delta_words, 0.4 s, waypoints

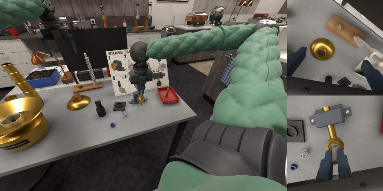R -14 353 466, 0 100 -1, 95 0 32, 11. L -455 194 628, 0 100 0, 77 0 64, 110. Camera 475, 0 63 78, 100 0 0

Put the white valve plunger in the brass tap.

R right 0 open 28 L right 0
